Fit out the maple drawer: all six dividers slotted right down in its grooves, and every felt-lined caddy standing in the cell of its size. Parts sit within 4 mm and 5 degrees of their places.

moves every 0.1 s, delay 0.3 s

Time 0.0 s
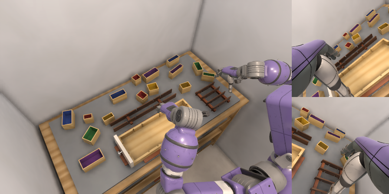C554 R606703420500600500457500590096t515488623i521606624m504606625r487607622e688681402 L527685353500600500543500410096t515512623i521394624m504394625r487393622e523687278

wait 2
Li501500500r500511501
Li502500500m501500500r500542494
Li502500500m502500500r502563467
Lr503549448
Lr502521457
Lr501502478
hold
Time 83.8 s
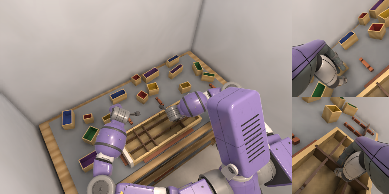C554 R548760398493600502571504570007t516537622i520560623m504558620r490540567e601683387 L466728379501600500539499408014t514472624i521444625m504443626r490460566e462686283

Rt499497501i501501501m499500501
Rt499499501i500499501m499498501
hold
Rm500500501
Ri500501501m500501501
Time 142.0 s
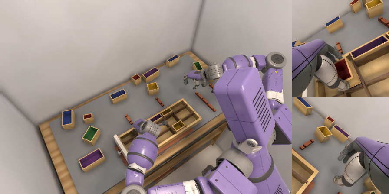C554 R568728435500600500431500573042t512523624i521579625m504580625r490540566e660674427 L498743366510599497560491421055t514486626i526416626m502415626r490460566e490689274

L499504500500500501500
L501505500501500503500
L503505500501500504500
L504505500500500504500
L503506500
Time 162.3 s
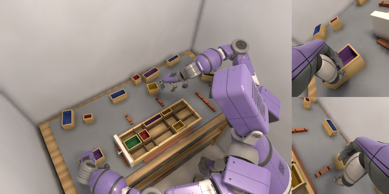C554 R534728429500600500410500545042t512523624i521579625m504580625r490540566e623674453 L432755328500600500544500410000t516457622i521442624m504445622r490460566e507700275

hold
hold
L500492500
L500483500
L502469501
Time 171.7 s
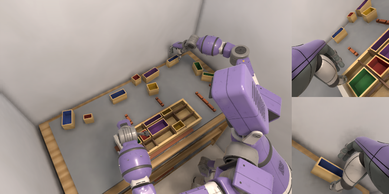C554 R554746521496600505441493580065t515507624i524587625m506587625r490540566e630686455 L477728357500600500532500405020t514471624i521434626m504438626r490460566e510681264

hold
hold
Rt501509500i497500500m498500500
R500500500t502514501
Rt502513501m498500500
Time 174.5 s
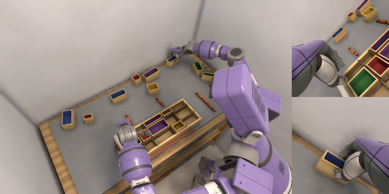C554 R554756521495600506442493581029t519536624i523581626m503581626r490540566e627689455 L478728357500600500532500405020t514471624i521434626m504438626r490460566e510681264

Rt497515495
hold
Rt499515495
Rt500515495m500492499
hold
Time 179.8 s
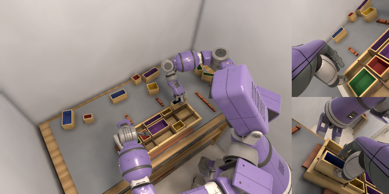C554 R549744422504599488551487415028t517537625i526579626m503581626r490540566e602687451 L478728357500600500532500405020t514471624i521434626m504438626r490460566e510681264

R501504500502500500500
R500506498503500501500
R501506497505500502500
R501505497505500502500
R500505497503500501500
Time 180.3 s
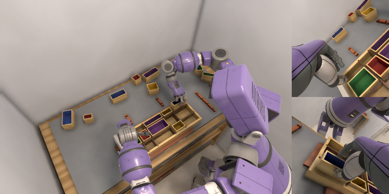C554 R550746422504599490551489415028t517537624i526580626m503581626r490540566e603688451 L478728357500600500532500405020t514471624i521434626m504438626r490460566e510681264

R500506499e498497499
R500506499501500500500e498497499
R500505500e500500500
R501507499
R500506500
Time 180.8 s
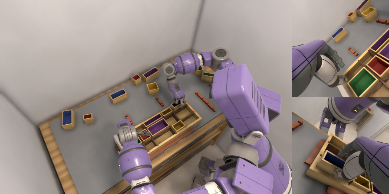C554 R550748421502600495551495414028t517537624i526580626m503581626r490540566e603687451 L477727357500600500532500405020t514471624i521434626m504438626r490460566e510681264

R500505500
R500506500501500500500
R500506500
R500506499
R500506499
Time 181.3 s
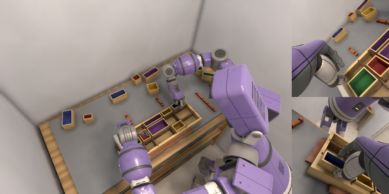C554 R550752421502600496551495414028t517537625i526580626m503581626r490540566e603689451 L478728357500600500532500405020t514471624i521434626m504438626r490460566e510681264

hold
hold
Rt498498499i501505500m500506500
Rt499495499i501508500m500508501
Ri500508500m500508501
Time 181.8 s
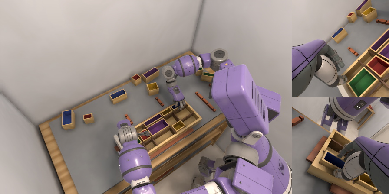C554 R550754421502600496551496414028t517537624i526580626m503581626r490540566e602690451 L478728357500600500532500405020t514471624i521434626m504438626r490460566e510681264

Rt500492500i500506500m500507500
Rt500488501i500502500m500503499
Rt500487501i500499500m500500499
Rt500492501i499499500
Rt498502501i497500500
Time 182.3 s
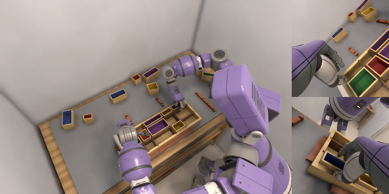C554 R550754421502600496551496414047t517529624i527589626m503592626r490540566e602690451 L478728357500600500532500405020t514471624i521434626m504438626r490460566e510681264

Rt498507500i497501500m501500500
Rt498507500i497501500
Ri497500500
hold
hold
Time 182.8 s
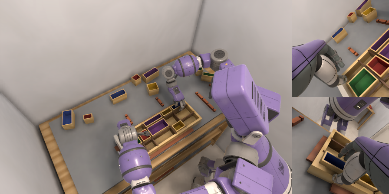C554 R550754421502600496551496414048t515527625i523589626m504591626r490540566e602690451 L478728357500600500532500405020t514471624i521434626m504438626r490460566e510681264

R500496500
R500491500
R500485500
R500481500
R500482500
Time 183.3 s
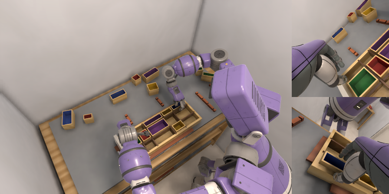C554 R550752421502600496551496414046t514529625i521589626m504591626r490540566e603689451 L478728357500600500532500405020t514471624i521434626m504438626r490460566e510681264

R500487500
R500493500e501495500
Re501496500
R500500500
hold
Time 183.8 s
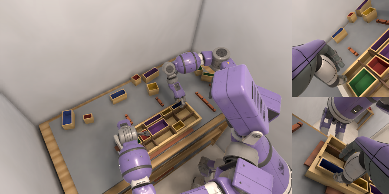C554 R550745421502600496551496414046t514529625i521589626m504591626r490540566e603686451 L478728357500600500532500405020t514471624i521434626m504438626r490460566e510681264

R499500501500501500500t501501500i503501500m502498500
R497500505500506500500t501502500i503495500m502492500
R494500510500513500500i502491500m502488500
R490500517501523500500i500491500m501488500
R486499524501531501500i500490500m500488500e515500504
R483499529501538501500i500488500m500487500e518497504
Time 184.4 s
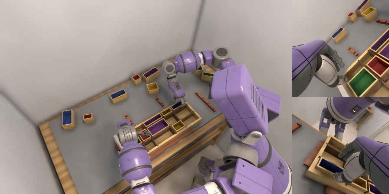C554 R549745422502600496546496411041t515530625i524586626m506585626r490540566e604686452 L478728357500600500532500405020t514471624i521434626m504438626r490460566e510682264

R481499532501542500500i500487500m500488500
R480500532501543500500i500492500m500494500
R480500533501544500500i500495499
R480499533501544501500t500505499i500497499m500497499r500500499
R480499533501544501500t500500499i500497500m500498500r499500500e517495502
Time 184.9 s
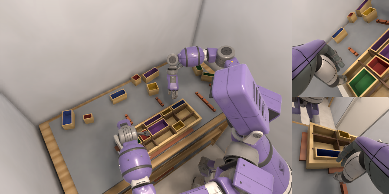C554 R541745436500600497486497401021t515531625i524568626m506565626r490540566e613686454 L478728357500600500532500405020t514471624i521434626m504438626r490460566e510681264

R480499533501544500500t500499500i500498500m500499500r500500501
R480498533501544500500r500500501
R479499533501544500500
R479499533501544500500e500489499 Le499500500
R479499532501543500500e493484497
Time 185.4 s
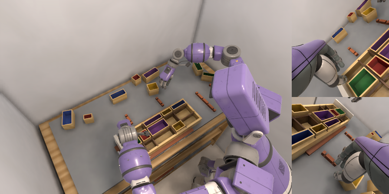C554 R531744453499600499421499439017t515531624i524563625m506563626r490540566e619685454 L478728357500600500532500405020t514471624i521434626m504438626r490460566e510681264

R479498532501544500500e488486497
R479499533501545500500e483490496
R479499532501543500500e476497496
R481501529501539500500
R483504525501534500500
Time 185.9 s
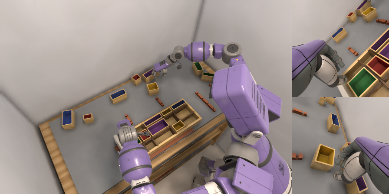C554 R521744470500600499401500513017t515531624i524563625m506563626r490540567e615680453 L478728357500600500532500405020t514471624i521434626m504438626r490460566e510681264

R488508518501525499500
R493509511501515499500
R497507505501507500500
hold
hold
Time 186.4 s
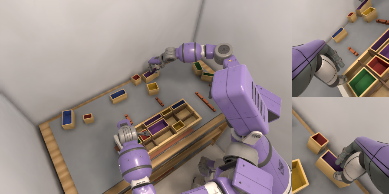C554 R513746483500600499424500565017t515531624i524563625m506563626r490540567e603680451 L477728357500600500532500405020t514471624i521434626m504438626r490460566e510681264

hold
R499503500
R499508500500500499500
R500514500
R500517500
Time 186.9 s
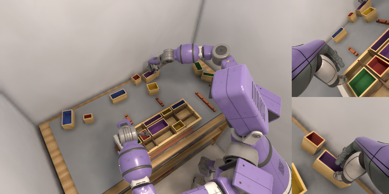C554 R512747483499600500426500568017t515531624i524563625m506563626r490540567e602680450 L478728357500600500532500405020t514471624i521434626m504438626r490460566e510681264

R501517500
R500514500
R500508500
hold
hold
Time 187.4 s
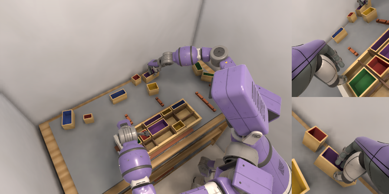C554 R512754483500600500426500568017t515531624i524563625m506563626r490540567e601684450 L478728357500600500532500405020t514471624i521434626m504438626r490460566e510681264

hold
Rt501512498i498493498m498493497
Rt502515496
Rt502515495i498493498m499493497
Rt503515493i499493497m500493496
Rt503516492m500493496
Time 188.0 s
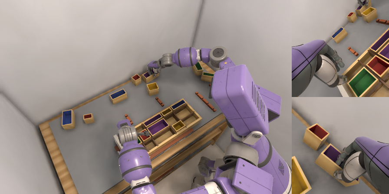C554 R512755483500600500426500568003t516540623i522558624m505558623r490540567e600684450 L478728357500600500532500405020t514471624i521434626m504438626r490460566e510681264

Rt502516492
hold
hold
hold
R500492500i499492497
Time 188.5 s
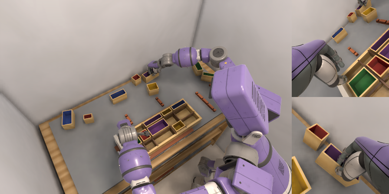C554 R512755483500600500426500568000t517543621i522558624m504556622r490540567e600684450 L478728357500600500532500405020t514471624i521434626m504438626r490460566e510681264

R500482499
R500469495
R501461488
R504460471501500501500
R508466453e516479501
R510477441502501501500e514482500
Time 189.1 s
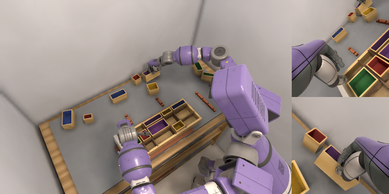C554 R512746482500600500426500568000t517544621i522559624m504556622r490540567e603680451 L478728357500600500532500405020t514471624i521434626m504438626r490460566e510681264

R510487435502501501500e509486499
R510494431501501502500e500489497
R510496430501501502500e493488495
R511497433501501501500e486489493
R511496432501500501500e481488491
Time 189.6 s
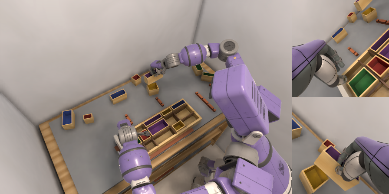C554 R516733456498600503427496568000t517544621i521559624m504556622r490540567e609671451 L478728357500600500532500405020t514471624i521434626m504438626r490460566e510681264

R510497433501500501500e474486487
R510497431501501501500
R510496431501501501500
R511497432501501501500e457485471
R511497431501500502500e454484464
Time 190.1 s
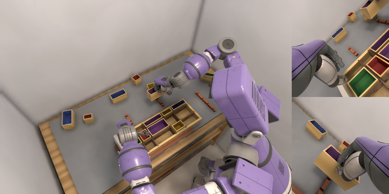C554 R521732421494600506428492569000t517544621i521559624m504556622r490540567e598665445 L478728357500600500532500405020t514471624i521434626m504438626r490460566e510681264

R510496434501501502500e454486458
R510498432501501501500e452490451
R510501433502501501500e453495445
R509509441e460501448
R508517451501500501500
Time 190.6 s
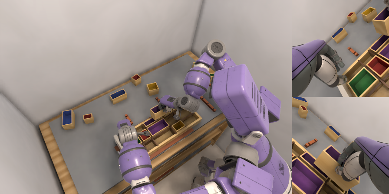C554 R526730386491599509430487570000t517544621i521559624m504556622r490540567e575658426 L478728357500600500532500405020t514471624i521434626m504438626r490460566e510681264

R505520469
R502519486
R500512497
hold
hold
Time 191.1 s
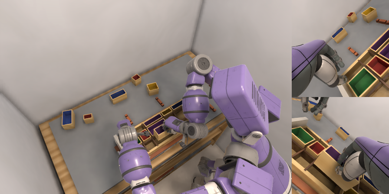C554 R530736362490599511431485570000t517544621i521559624m504556622r490540567e559662406 L478728357500600500532500405020t514471624i521434626m504438626r490460566e510681264

hold
R501501499501500502500
R502502498504499505500
R502504497507498506500
R502504497509497507500e490510484
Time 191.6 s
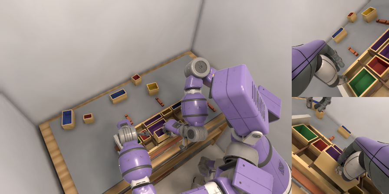C554 R530738362489599511431485570000t517544621i521559624m504556622r490540567e559663406 L478728357500600500532500405020t514471624i521434626m504438626r490460566e510681264

R502504498507498506500e491515489
R501505499e493517498
R500506500e496513501
R500506500e497511503
R500507500e498509500
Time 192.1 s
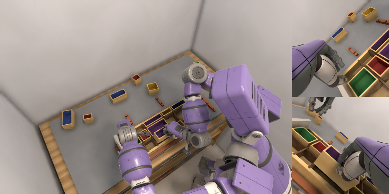C554 R530740361479595521431470566000t517544621i521559624m504556622r490540567e555668400 L478728357500600500532500405020t514471624i521434626m504438626r490460566e510681264

R500506500e498510502
R500506500e498512502
R500504500e498512504
R501506500e498513503
R503504500e498511502
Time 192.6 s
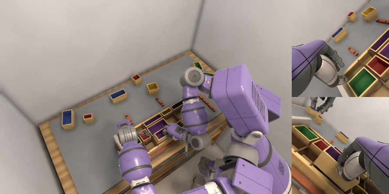C554 R530743361479595521431470566000t517544621i521559624m504556622r490540567e553673401 L478728357500600500532500405020t514471624i521434626m504438626r490460566e510681264

R503504500500500499500e499509502
R501504500499500499500e500506504
R498505500498500498500e501502503 Le501497501
R497505501498500497500e501497503
R497505502498500497500e502495503
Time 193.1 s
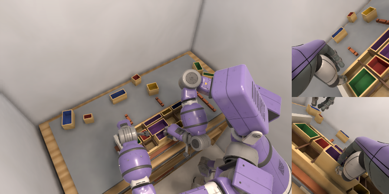C554 R531746361480596521431471566000t517544621i521559624m504556622r490540567e553678402 L478728357500600500532500405020t514471624i521434626m504438626r490460566e510682264

R498506501
R499505500499500499500
R500506500
R500506501
R500506500
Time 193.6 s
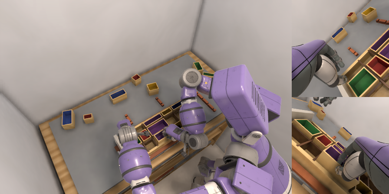C554 R530749361483597518430475567000t517544621i521559624m504556622r490540567e553678403 L478728357500600500532500405020t514471624i521434626m504438626r490460566e510681264

R500506500
R500506500
R500506500500500499500
R500506500
R500506500
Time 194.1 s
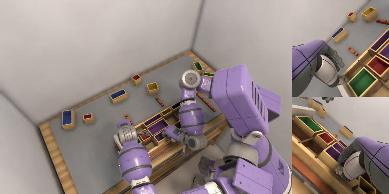C554 R530752362484597518429476567000t517544621i521559624m504556622r490540567e553680403 L478728357500600500532500405020t514471624i521434626m504438626r490460566e510681264

R500505500
hold
hold
Rt500506497i500498499m500501500
Rt499494500i499503500m500504500
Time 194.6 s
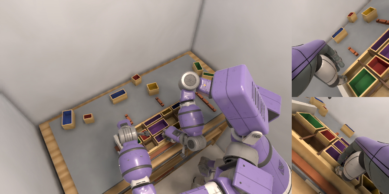C554 R530755362484597518429476567000t517544621i522559624m504556622r490540567e552682403 L478728357500600500532500405020t514471624i521434626m504438626r490460566e510681264

Rt500495499i499503500m501504500
Rt500495499i498503500m501504500
Rt500493500i500503500m500504500
Rt499494501i501503500
Rt499494502i501503499
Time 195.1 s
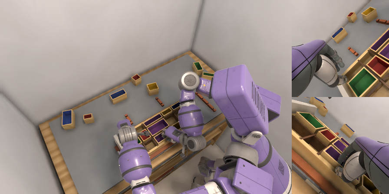C554 R530755362485597518429477567005t517541620i521562624m505560622r490540567e552682403 L478728357500600500532500405020t514471624i521434626m504438626r490460566e510681264

Rt499497503i501503500
R500501500t500499502i501503499
Rt501499503
Ri500501500
hold
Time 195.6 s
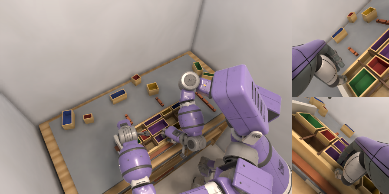C554 R530754361484597518429476567013t516537620i521567624m504563622r490540567e552682403 L478728357500600500532500405020t514471624i521434626m504438626r490460566e510681264

R499501501t498492503i502503502m502503503
R499495501i502497502m502501503
R499486501i501493501m501499502
R499473503500498500500t499498500i500501500m500501500r500500499e507478509 Le499500500
R499464509499495500500t501507498i500500499m500497499r500500498e515463516
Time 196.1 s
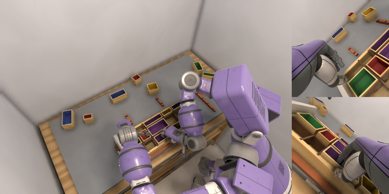C554 R530754361484597518429477567015t516537622i523570624m505565624r490540567e553681403 L478728357500600500532500405020t514471624i521434626m504438626r490460566e510681264

R497464523499487499500t500501500i501500500m501500500r500500499e528459537
R496471538498479497500t500504499i500495500m500497500e547467562
R495483549498473497500t501509497i499493499m500496498r500500497e564481578
R495496553498469497500t501513495i499492498m499493497e577498578
R494502553498469497500t499493502i500500501m500501501r500500502e584508568
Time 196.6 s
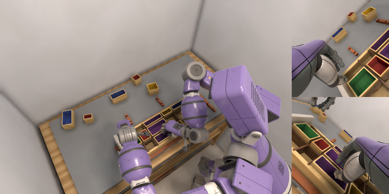C554 R529739367483598515421478558015t515535623i524566625m507563625r490540565e564666418 L477727357500600500532500405020t514471624i521434626m504438626r490460566e510681264

R494504553498469496500t499488504
R494506556499470496500e579522540
R493506557499473496500e562522525
R493506554500478497500
R493504550500481497500
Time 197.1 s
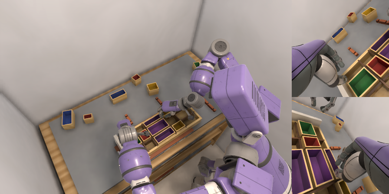C554 R527738394486599503401486509014t515533624i523562625m506562625r490540566e605669449 L478728357500600500532500405020t514471624i521434626m504438626r490460566e510681264

R493504548500484497500e514506503
R491503554501486497500e510518505
R492506559501487497500e504524505
R493507563501489496500
R492508564501491496500
